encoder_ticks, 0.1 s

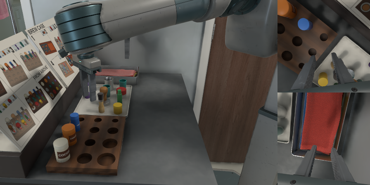R joints 78 -12 -87 34 79 -83 -3, 733 104 143, 0 0 -100, 75 -66 0, 39. L joints 37 81 -54 114 76 -78 -54, 442 517 129, 0 0 -100, 100 7 0, 43. Torso joints 795. Base. Camera -319 894 571, 68 -57 -46, -64 -77 1
2939,1914,1060,2437,2948,1101,2017,39,2469,2970,1437,3344,2914,1161,1433,43,795,0,0,2048

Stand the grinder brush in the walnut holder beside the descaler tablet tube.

2939,1914,1060,2438,2948,1101,2019,39,2498,2892,1441,3356,2880,1096,1496,43,795,0,0,2048
